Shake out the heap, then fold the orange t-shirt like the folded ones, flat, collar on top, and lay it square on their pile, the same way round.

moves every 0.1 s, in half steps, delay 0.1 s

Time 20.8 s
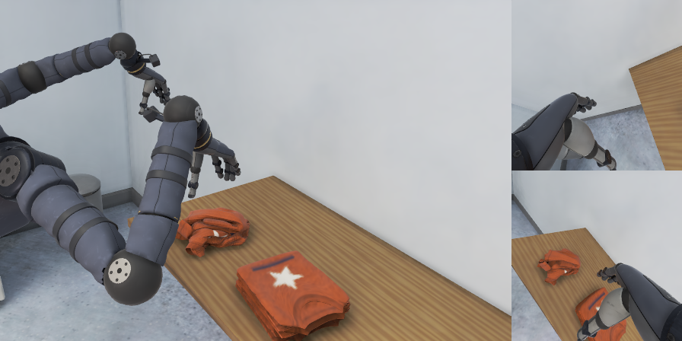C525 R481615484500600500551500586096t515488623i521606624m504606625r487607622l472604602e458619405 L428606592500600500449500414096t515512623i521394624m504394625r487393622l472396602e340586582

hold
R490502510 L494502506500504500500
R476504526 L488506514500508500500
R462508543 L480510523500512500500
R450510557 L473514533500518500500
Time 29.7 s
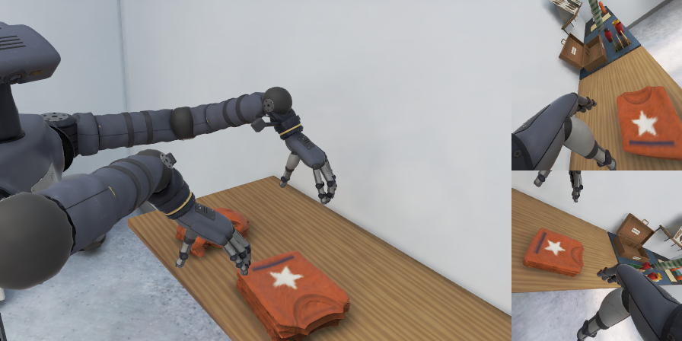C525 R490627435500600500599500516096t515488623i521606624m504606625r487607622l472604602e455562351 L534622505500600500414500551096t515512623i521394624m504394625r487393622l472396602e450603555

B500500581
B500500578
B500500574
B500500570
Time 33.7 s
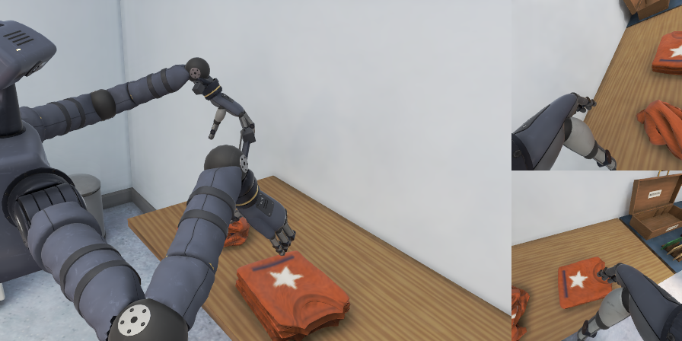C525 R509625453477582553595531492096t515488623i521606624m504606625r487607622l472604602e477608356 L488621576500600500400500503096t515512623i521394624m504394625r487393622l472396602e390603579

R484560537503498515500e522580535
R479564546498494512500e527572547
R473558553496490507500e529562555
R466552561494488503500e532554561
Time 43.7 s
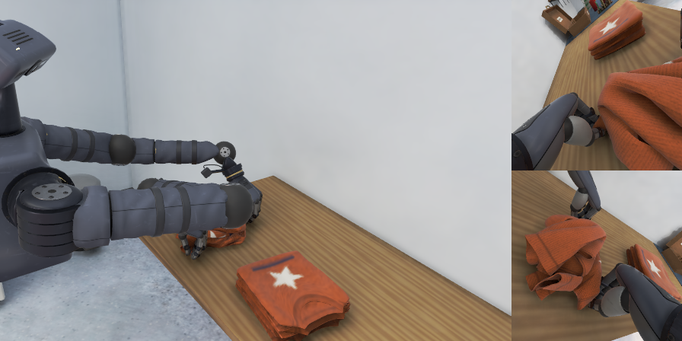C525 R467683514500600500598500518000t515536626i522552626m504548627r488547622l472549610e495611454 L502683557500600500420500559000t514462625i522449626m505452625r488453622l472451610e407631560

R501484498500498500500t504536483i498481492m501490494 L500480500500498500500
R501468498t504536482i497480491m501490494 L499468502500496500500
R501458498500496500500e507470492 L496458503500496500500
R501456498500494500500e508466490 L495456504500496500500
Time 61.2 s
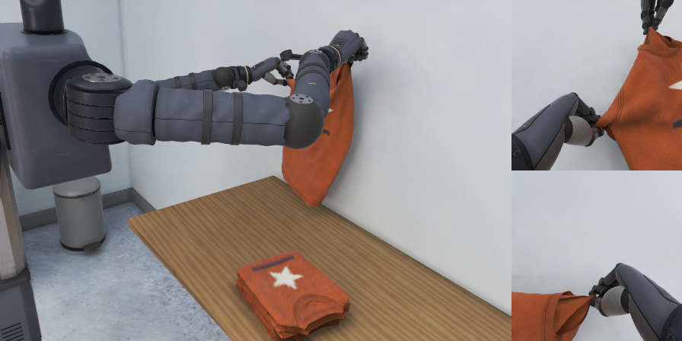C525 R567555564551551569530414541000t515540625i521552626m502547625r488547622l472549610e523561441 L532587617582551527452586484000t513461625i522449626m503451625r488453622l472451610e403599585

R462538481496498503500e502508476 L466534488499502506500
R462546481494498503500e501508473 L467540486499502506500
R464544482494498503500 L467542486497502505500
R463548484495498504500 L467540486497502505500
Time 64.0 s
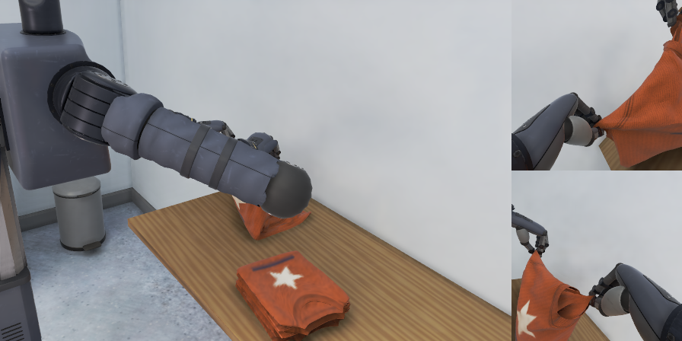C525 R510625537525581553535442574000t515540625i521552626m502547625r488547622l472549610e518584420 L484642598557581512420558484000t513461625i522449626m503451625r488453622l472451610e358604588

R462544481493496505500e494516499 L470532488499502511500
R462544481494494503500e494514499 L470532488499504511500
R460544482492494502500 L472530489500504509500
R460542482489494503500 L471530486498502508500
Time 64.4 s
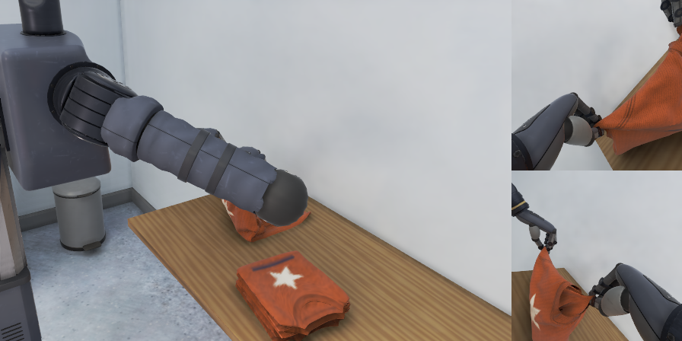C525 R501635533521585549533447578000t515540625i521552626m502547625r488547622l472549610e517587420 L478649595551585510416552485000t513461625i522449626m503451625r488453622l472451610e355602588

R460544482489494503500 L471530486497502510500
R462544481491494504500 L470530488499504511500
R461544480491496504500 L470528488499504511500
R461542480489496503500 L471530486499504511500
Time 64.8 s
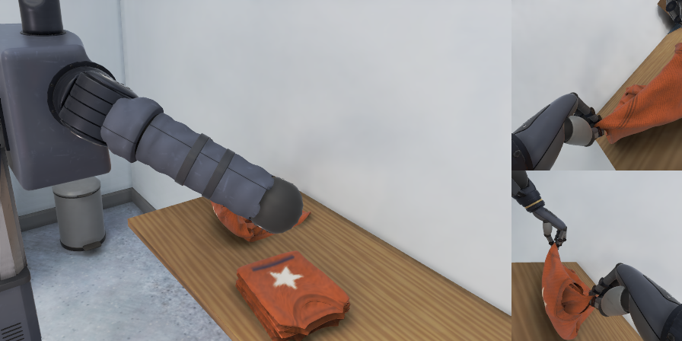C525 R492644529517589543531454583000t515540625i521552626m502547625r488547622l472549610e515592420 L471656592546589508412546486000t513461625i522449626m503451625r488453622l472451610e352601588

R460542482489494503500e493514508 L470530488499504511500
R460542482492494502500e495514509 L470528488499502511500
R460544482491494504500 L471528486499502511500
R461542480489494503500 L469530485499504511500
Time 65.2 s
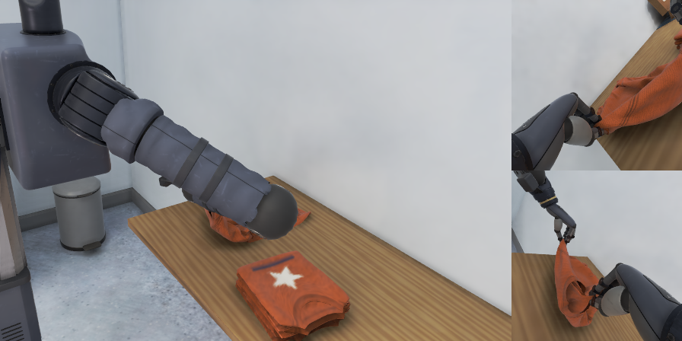C525 R483654525513592537529461587000t515540625i521552626m502547625r488547622l472549610e513595421 L465663589539592506409539488000t513461625i522449626m503451625r488453622l472451610e349599589

R460540482489494503500 L470528488499504511500
R458542481491494504500 L470528488499504511500
R459542479492494502500 L470526488499504511500
R459540479490494501500 L469528485499502511500
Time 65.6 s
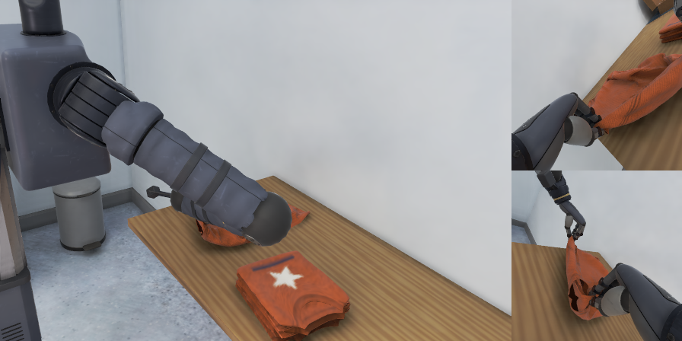C525 R475663521509595531526468591000t515540625i521552626m502547625r488547622l472549610e511600422 L458669587532595504406532490000t513461625i522449626m503451625r488453622l472451610e348597589

R458540481489496503500e489518515 L469528485500502509500
R458542481489496503500e489518515 L469528485499504511500
R458542481491494504500e487520511 L470526488499504511500
R458542481491494504500e485522510 L470526488499504511500
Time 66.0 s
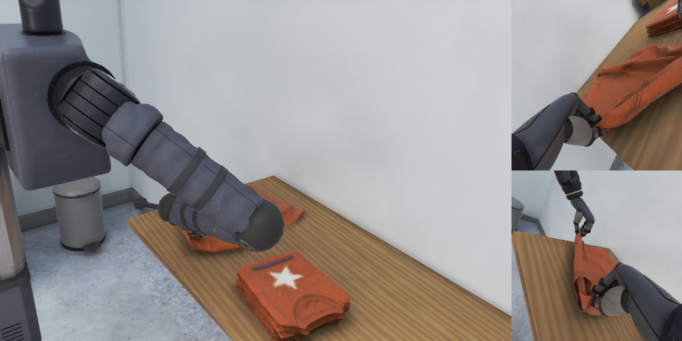C525 R465672516507597524523475594000t515540625i521552626m502547625r488547622l472549610e508605425 L451675583524597502403525492000t513461625i522449626m503451625r488453622l472451610e346596589

R460538482491494504500e485522510 L469526485499502511500
R466532483492496502500e488518509 L476520489500502509500
R476522486495498502500 L482516492
R488510493497498501500 L490508497499502502500
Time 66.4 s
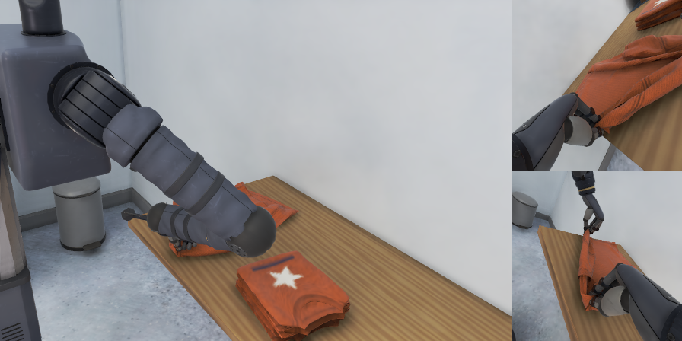C525 R457680513504598518520481596000t515540625i521552626m502547625r488547622l472549610e505609427 L445680581518598502402518494000t513461625i522449626m503451625r488453622l472451610e345595589

hold
hold
hold
hold
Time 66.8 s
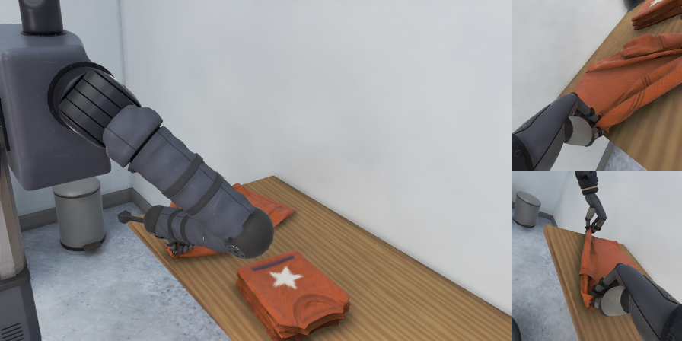C525 R456681512503598517520482596000t515540625i521552626m502547625r488547622l472549610e505609427 L444681581518598501402518494000t513461625i522449626m503451625r488453622l472451610e345595590

hold
R502502501 L502500501
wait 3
Rt504528486i498483492m502495496r499503500l499502500 Lt505471486i497517492m501505497r499497500l499497500
Rt502507496i500501499m501509501r498513502l497513502 Lt503493496i499496500m500489500r499487502l497486502
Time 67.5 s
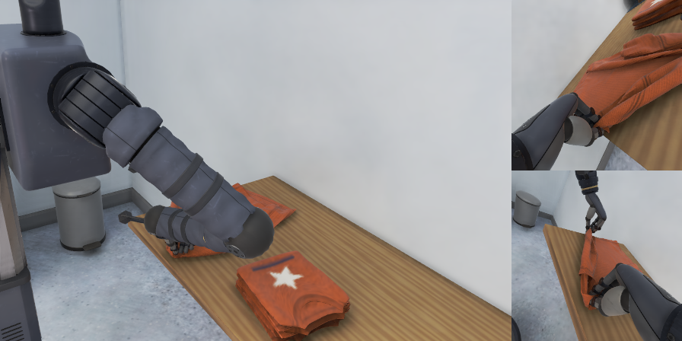C525 R456681512503598517520482596000t515540625i522553626m502547625r487548622l472550610e505609427 L445681581518598501402518494000t514461625i522449626m503451625r488453622l472451610e345595590

Rt500481500i499522500m500527501r499530501l498527501 Lt501520500i500477500m500474501r498470501l498474502
Rt499471501i499530500m500530502r500531500l500529500 Lt501528500i499473500m500471501r499472500l501468499
Rt500466501i498527499m501523500 Lt501533501i498477499r501481499
Rt500482500i499513499m502513499r501510498l501511499 Lt500517500i498486499m501488500r502491499
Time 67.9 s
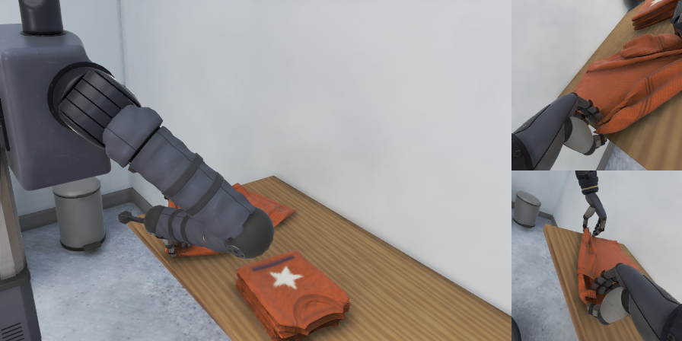C525 R456681512503598517520482596046t515517625i522580627m503576627r487579623l470579610e505609427 L445681581518598501402518494046t515484625i522423626m504422626r486423623l471419610e346595590

Rt500494500i499503499m501507499l502506499 Lt500505500i499494499r501494499l501496499
hold
Rt500501500
Lr500499500
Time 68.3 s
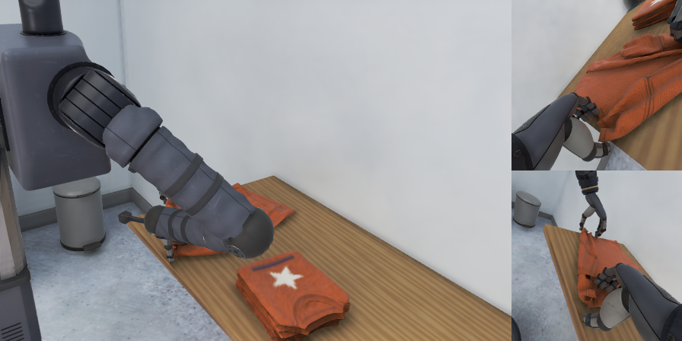C525 R456681512503598517520482596056t515511625i521583626m504583626r487582621l472585609e505609427 L445681581518598501402518494056t515489624i521417625m504417626r487417622l472415609e346595590

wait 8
R500492500 L500492500
R500476500498502499500 L500476500501500503500
R503462499496504500500 L498460499
R503450499495504502500 L498450499500500504500
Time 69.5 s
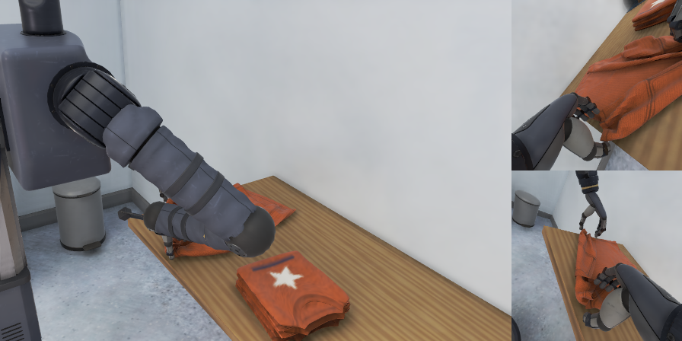C525 R457677512504599516521484596056t515511625i521583626m504583626r487582621l472585609e506608427 L444676581516599501402516494056t515489624i521417625m504417626r487417622l472415609e345592591

R506446501495506502500e516478509 L499446497499498506500
R506448501495512502500e516480513 L498448495499494506500
R512450500494516503500 L499452490499492506500
R520452497492518502500 L501454487498490508500
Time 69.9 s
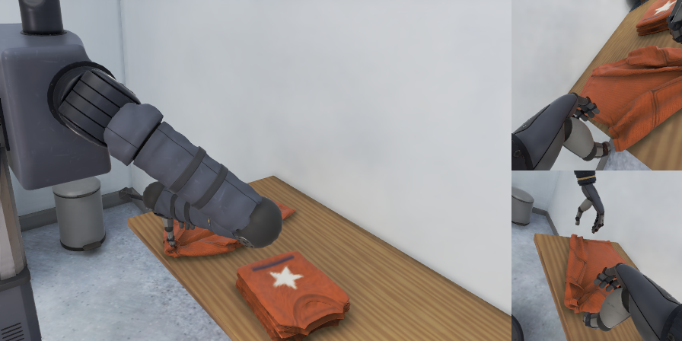C525 R458665512503599511529488595056t515511625i521583626m504583626r487582621l472585609e509603429 L444665580512599501401512491056t515489624i521417625m504417626r487417622l472415609e344585594

R530454496492518502500 L504454481500490509500
R537458495492520502500 L504456477500490509500
R543460492491520504500 L505458475497490510500
R548462492491520504500e520464493 L507460472497490510500e517498510
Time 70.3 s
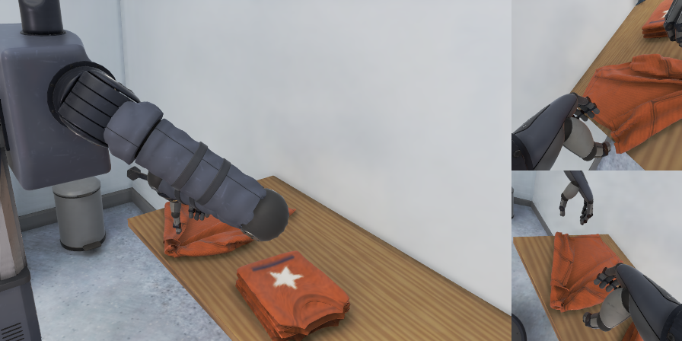C525 R466656510502600505543495590057t515511625i521583626m504583626r487582621l472585609e512599428 L444656575505600501402505483056t515489624i521417625m504417626r487417622l472415609e345584595

R547466494494518503500 L507466472500490509500e523500508
R540476495495514502500 L504476477501492507500
R525486496496508500500 L503486486
R511492497 L501494494499498502500
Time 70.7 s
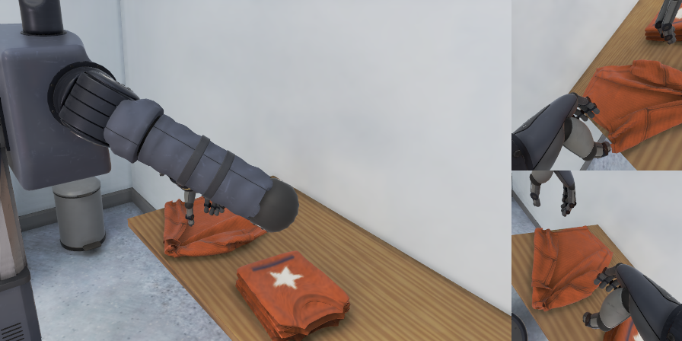C525 R474650509500600501552499585057t515511625i521583626m504583626r487582621l472585609e515593427 L445650570500600501403500477056t515489625i521417625m504417626r487417622l472415609e348584596

R503498499
R499500502500500500500 L500500500
hold
R500502500500498500500t500505500i500495500m500495500r500495500l500493500 L505504491500502500500t500495500i500505500m500506500r500505500l500505500
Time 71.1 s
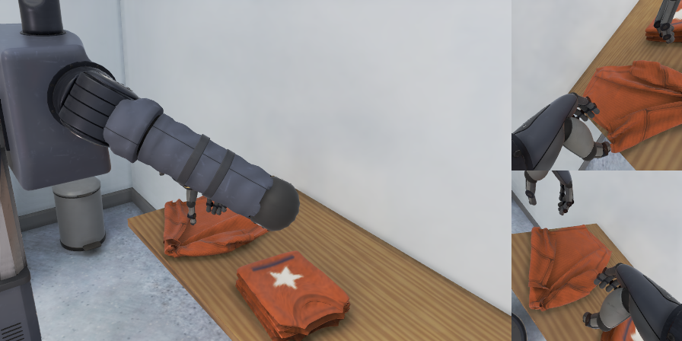C525 R474650509500600500552500585057t515511625i521583626m504583626r487582621l472585609e515593427 L445650570500600500403500477056t515489624i521417625m504417626r487417622l472415609e349584596

R503502499500492500500l500491500 L511510476500504500500
R504504500500484500500t500505500i500495500m500495500r500495500l500497500 L518516460500508500500t500495500i500505500r500505500l500505500
R507504499500480500500t500504500i500495500m500494500r500495500l500497500 L521522450501510498500t500499500i500501500m500501500r500503500l500503500
R507506499500478500500t500504500i500495500 L523526446500512500500t500493499i500504500m500502499
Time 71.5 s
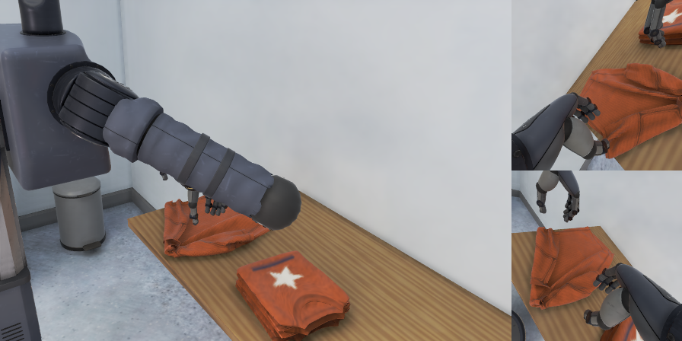C525 R475651509500600500543500590045t515516625i521577626m504577626r487577621l472579610e516591424 L448653562500600500402500482046t515484625i521422625m504423626r487423622l472421609e354590595

R506508501500476500500t500504500 L522528448500514500500t500498500i500502500
R506508501500476500500t500506499i500496499m500498499 L521530454500514500500t500494499i500504499m500503499
R504508500500476500500t500501500i500499500m500500499 L518532460500512500500t500501500i500501500m500501500
R504508500502476501500i500501500 L515532465500512500500
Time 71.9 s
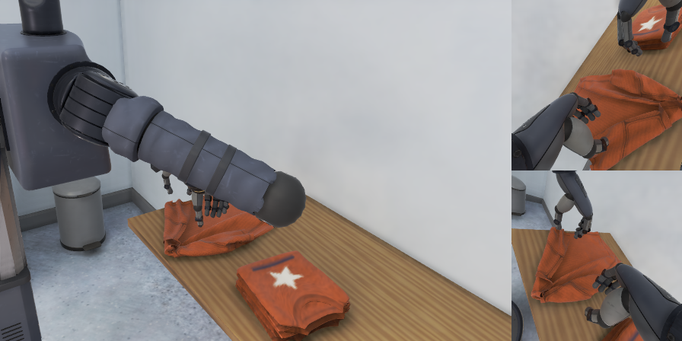C525 R476653509501600500526500596036t515522624i521572625m504573625r487574621l472576610e517587421 L453660552500600500400500492038t515479624i521426625m504425625r487424622l472422609e361597592

R506510501502478501500m500501500e508476493 L510534469500512500500i500499501
R506510501500478500500i500501500e508478498 L508536477500512500500
R506508501500476500500e506480497 L506536485500512500500
R506510501500474500500 L502538492498510499500
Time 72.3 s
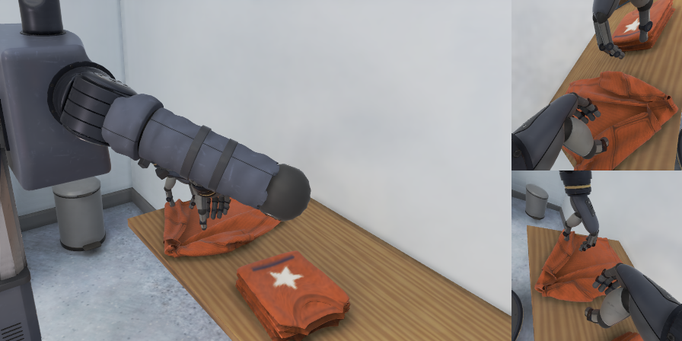C525 R478655509500600500509499600038t515520625i521573625m504574625r487574621l472576610e518583420 L455668547500600500400500501041t515481624i521425626m504425625r487424622l472422609e364601590

R506512501500472500500 L500540496
R504512500500470500500 L501542498e505514491
R504512500499470502500 L501544498e506516490
R506512501499474502500 L501542498e504516489
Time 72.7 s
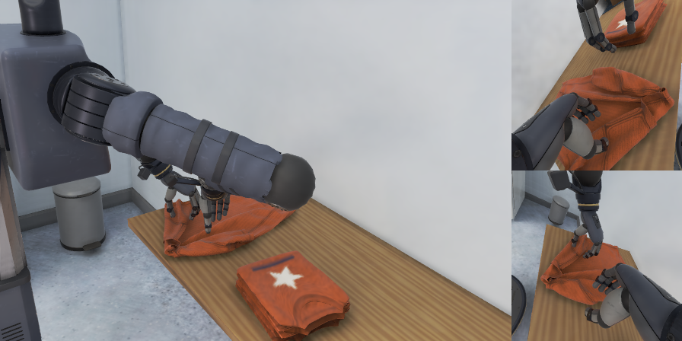C525 R479657509500600500487500599038t515520625i521573625m504574625r487574621l472576610e520578422 L455677546500600500400500503041t515481624i521425626m504425625r487424622l472422609e365604588

R506510501500480500500 L501534498
R502506501500486500500 L500520500
hold
hold
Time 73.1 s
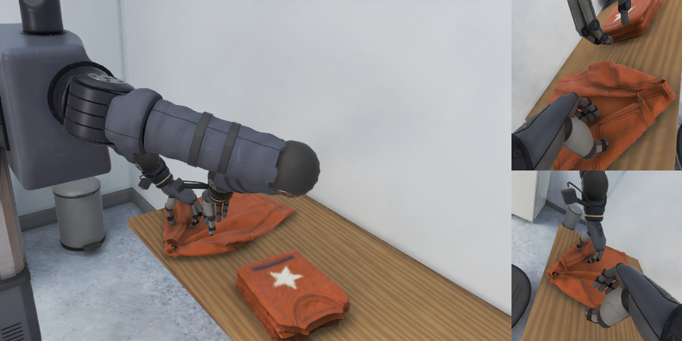C525 R480659510500600500476500597038t515520625i521573625m504574625r487574621l472576610e521574424 L455682546500600500400500503041t515481624i521425626m504425625r487424622l472422609e366607587

L498500499
hold
L500500500t500496500i500507499m500504500r500505500l500505500
hold
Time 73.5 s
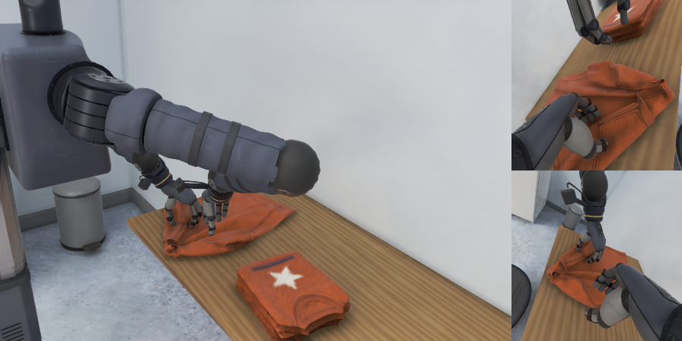C525 R480659510500600500477500597038t515520625i521573625m504574625r487574621l472576610e521574424 L455682546500600500400500503040t515481624i521426626m504426625r487425622l472423609e365607587

L500502500t500496500m500504500r500505500l500505500
Lt500497500i500504500m500504500r500506500l500505500
L500500500t500497500i500503500m500504500r500505500l500505500
Lt500497500i500503500m500504500r500506500l500505500
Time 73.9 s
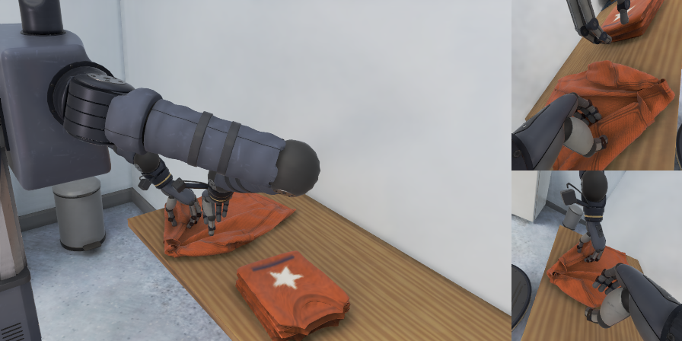C525 R480659510500600500477500597038t515520625i521573625m504574625r487574621l472576610e521574424 L455682546500600500400500503029t515476624i521433625m504431625r487432622l472430609e366607587

Lt500496500i500504500m500504500r500506500l500505500
Lm500504500r500506500l501505500
Lt500496500i500504500m500504500r500506500l501505500
Lt500496500i500504500m500504500r500506500l500505500
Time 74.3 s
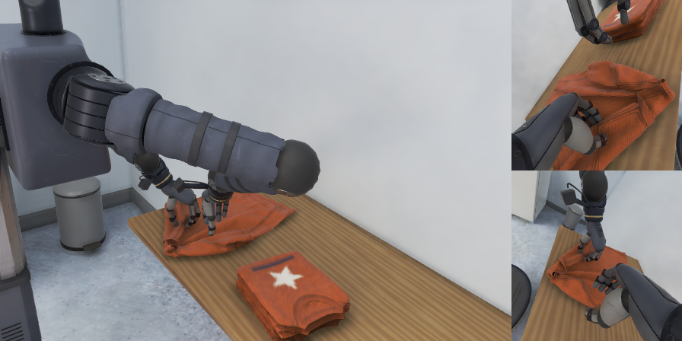C525 R480659510500600500477500597038t515520625i521573625m504574625r487574621l472576610e521574424 L455682546500600500400500503021t515472624i521437625m505436625r487439622l473436609e366607587

Lt500496500i500504500m499504500r500506500l500505500
Lt500496500i500504500m499504500r500506500l500505500
Lt500496500i500504500m500504500r500506500l500505500
Lt500496500i500504500m500505500r500506500l500505500
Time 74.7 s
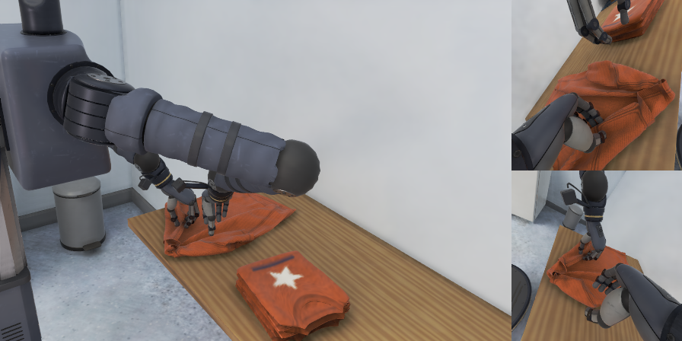C525 R480659510500600500477500597038t515520625i521573625m504574625r487574621l472576610e521574424 L455682546500600500400500503011t515468624i521442625m504441625r487446622l472442609e366607587

Lt500496500i500504500m500505500r500506500l500505500
Lt499495500i500504500m500505500r500505499l500505500
Lt499495500i500505500m500505500l500505500
Lt500495500i500505500m500505500l500504500
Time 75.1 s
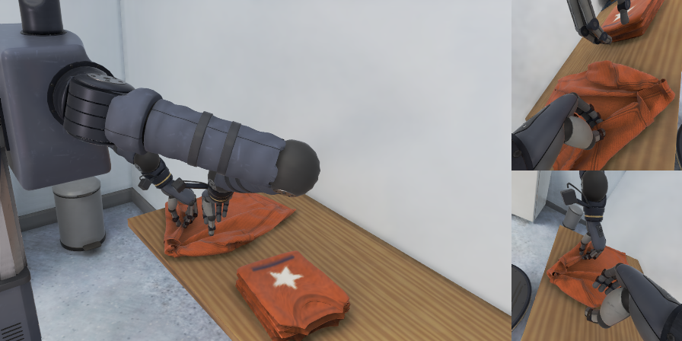C525 R480659510500600500477500597038t515520625i521573625m504574625r487574621l472576610e521574424 L455682546500600500400500503001t515463624i521447625m504447625r487453621l472448609e366607587

Lt500495500i500505500m500505500
Lt500493500i500506499m500505500
Lt500491499
Lt501487496i499508497m501504498
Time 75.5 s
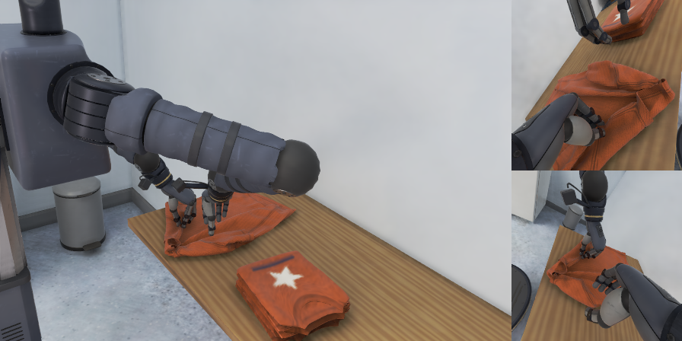C525 R480659510500600500477500597038t515520625i521573625m504574625r487574621l472576610e521574424 L455682546500600500400500503000t515463626i521448626m503450627r487453621l472451609e366607587

L498494499t502474490i498515494m501508496
L496484500500498500500t504464482i497521490m501511493
L490474501501496498500t504462481i498522490m501511494
L484470500500494500500
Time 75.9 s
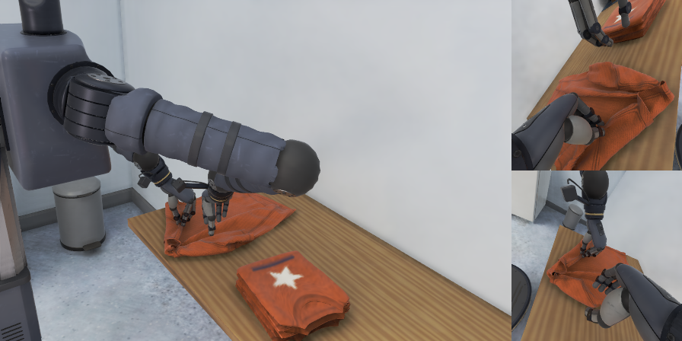C525 R480659510500600500477500597038t515520625i521573625m504574625r487574621l472576610e521574424 L454679546501600500400501501000t515462626i522449626m502454625r487453621l472451609e364606587

L479470500500494500500
L476474503500494500500
L471478502500496500500
L467480502500494500500
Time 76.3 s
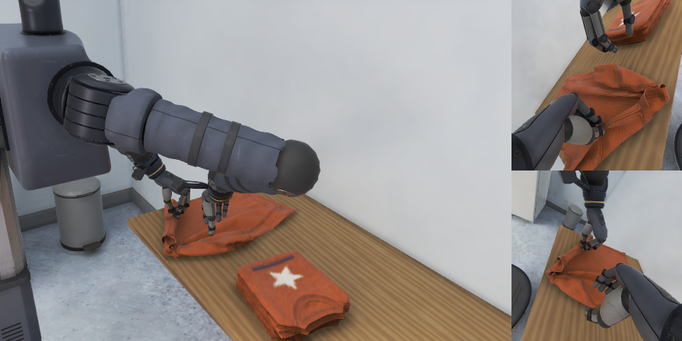C525 R480659510500600500477500597038t515520625i521573625m504574625r487574621l472576610e521574424 L449673547501600500400501497000t515462626i521449626m504453625r487453621l472451609e359603589

L465486501
L470492501502496501500
L481496501
L493498501
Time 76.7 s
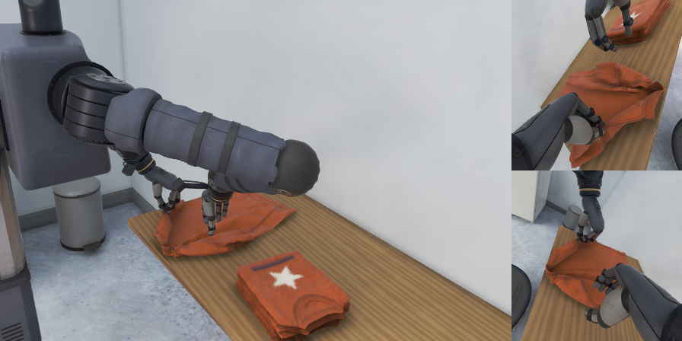C525 R479659510500600500477500597038t515520625i521573625m504574625r487574621l472576610e521574424 L443671547500600501400500494000t515462626i521449626m504453625r487453621l472451609e353601589

hold
hold
hold
hold
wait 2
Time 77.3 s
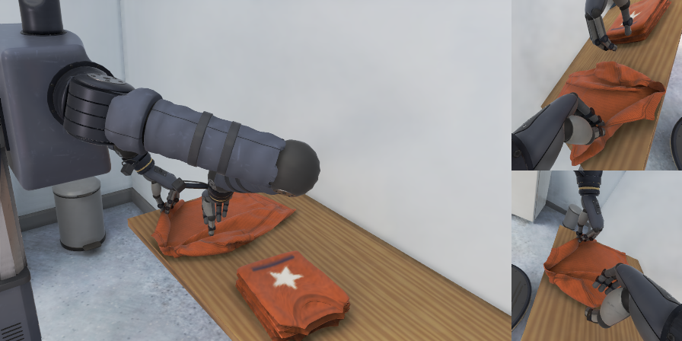C525 R480659510500600500477500597038t515520625i521573625m504574625r487574621l472576610e521574424 L443671547500600501400500494000t515462626i521449626m504453625r487453621l472451609e353601589

R491504511500494500500t500503500i500499500r500498500l500498500
R484508525500488500500t500508499i500496500m500499500
R477514537500482500500t500503500i500499500m500500501
R475518541500478500500t500499500m500498500
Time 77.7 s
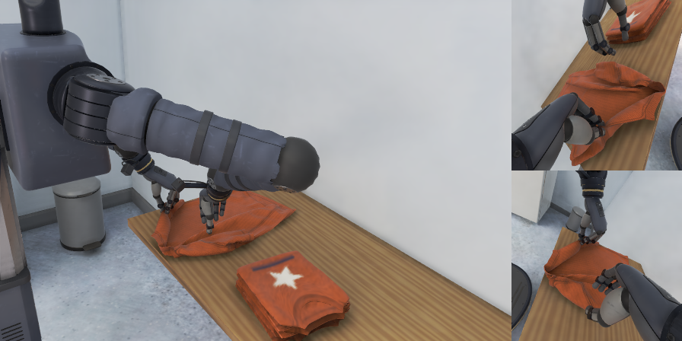C525 R477661514500600500469500595032t515525624i521571625m504573625r487572621l472575610e522574432 L443671547500600501400500494000t515462626i521449626m504453625r487453621l472451609e353601589

R476522539500476500500i500501500
R477526533500476500500
R482530524500476500500
R489530519500478500500
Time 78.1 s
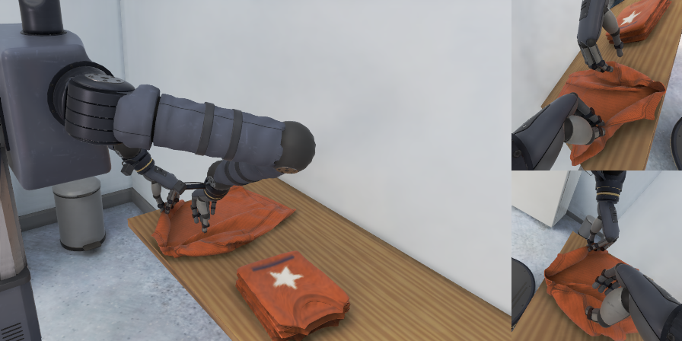C525 R472666522500600500452500588035t515522624i521572625m504572625r487572621l472574610e521572447 L443671547500600501400500494000t515462626i521449626m504453625r487453621l472451609e353601589

R495532513500484500500
R496536507500492500500
R498542503501496498500
R497546501502496501500
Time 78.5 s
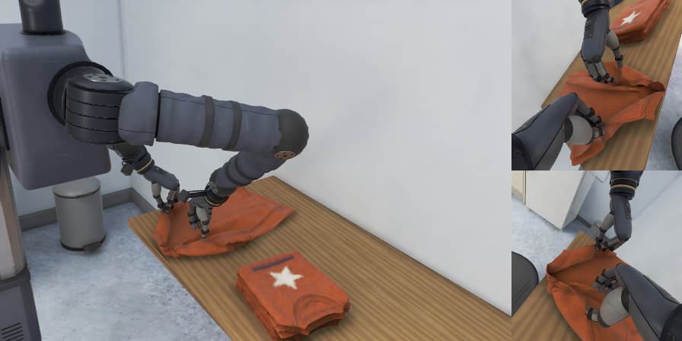C525 R471674524500600500445500584035t515522624i521572625m504572625r487572621l472574610e519573456 L443671547500600501400500494000t515462626i521449626m504453625r487453621l472451609e353601589

R499540502500496500500
R499528502
R499514502
hold
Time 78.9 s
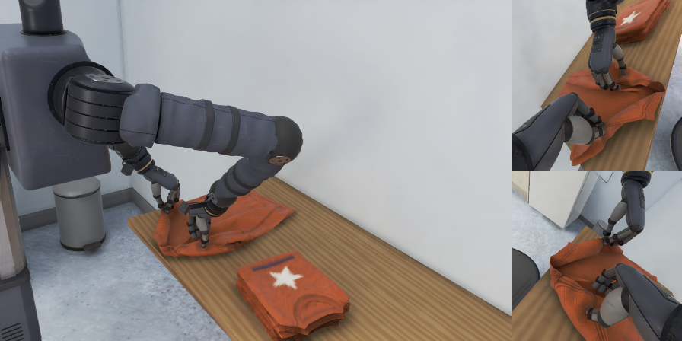C525 R471681524500600500444500583035t515522624i521572625m504572625r487572621l472574610e517576459 L443671547500600501400500494000t515462626i521449626m504453625r487453621l472451609e353601589

R501500498
hold
hold
hold
R498502499t500504500i500496500m500497500r500496500l500497500
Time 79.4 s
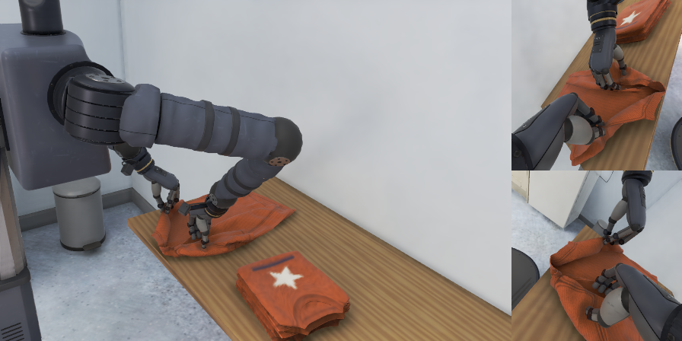C525 R471681524500600500444500583035t515522624i521572625m504572625r487572621l472574610e517576459 L443671547500600501400500494000t515462626i521449626m504453625r487453621l472451609e353601589

Rt500505500i500495500m500496500r500495500l500496500
R500502500t500505500i500495500m500496500l500495500
Rt500505500i500495500m500496500r500495500l501495500
R500502500t500504500i500495500m500496500r500495500l501494500
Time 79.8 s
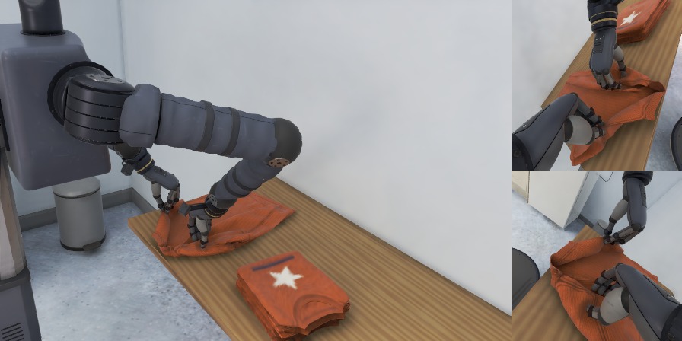C525 R471681524500600500444500583025t515527624i521566625m504567625r487567621l472569610e517577459 L443671547500600501400500494000t515462626i521449626m504453625r487453621l472451609e353601589

Rt500504500i500495500m500496500r500495500l500494500
Rt500504500i500495500m500496500r500495500l500494500
Rt500504500i500495500m500496500r500495500l500494500
Rt500505500i500495500m500496500r500495500l500494500
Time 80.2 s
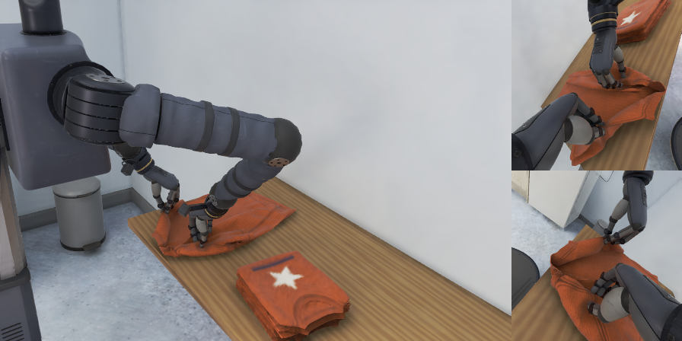C525 R471681524500600500444500583014t515532625i521560626m504562625r487560621l472562610e517577459 L443671547500600501400500494000t515462626i521449626m504453625r487453621l472451609e353601589

Rt500505500i500494500m500496500r500495500l500494500
Rt500505500i500494500m500496500r500495500l500494500
Rt500505500i500494500m500496500r500495500l500494500
Rt499505499i500494499m500496500r500495500l500494499
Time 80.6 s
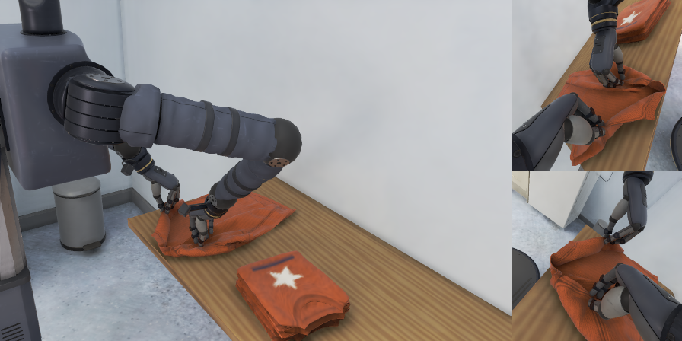C525 R471681524500600500444500583003t516538625i521554626m504557625r487554622l472554610e517577459 L443671547500600501400500494000t515462626i521449626m504453625r487453621l472451609e353601589

Rt499505500i500494499m500496500r500495500l500495499
Rt500505500i500494498m500495500r500495500
Rt500505500i500495499m500495500r500496500
Rt501506500m500495500
